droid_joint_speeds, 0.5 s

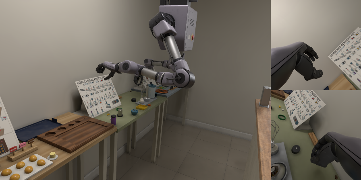R joints 1 36 87 61 -60 -43, 460 -434 943, 0 1 -100, 82 57 0, 14, tips 15 30 125, 22 59 125, 5 59 125, -12 43 55, -28 40 51. L joints -40 17 139 0 -19 5, 370 281 1144, 67 -2 -74, -72 22 -66, 40, tips 15 -19 124, 23 -74 125, 5 -75 125, -13 -75 122, -34 -75 109. Torso joints 648. Base. Camera -371 1330 1393, 42 -87 -26, -89 -45 6

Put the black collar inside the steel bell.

[0.00, 0.00, 0.00, 0.00, 0.00, 0.00, 1.00, 0.000, 0.000, 0.000, 0.000, 0.000, 0.000, 0.000, 0.000, 0.000, 0.000, 0.000, 0.000, 0.000, 0.000, 0.000, 0.00, -0.01, 0.00, 0.01, 0.00, -0.02, 0.58, 0.000, 0.000, 0.000, 0.000, 0.000, 0.000, 0.000, 0.000, 0.000, 0.000, 0.000, 0.000, 0.000, 0.000, 0.000, 0.000, 0.161, 0.217, -0.415]
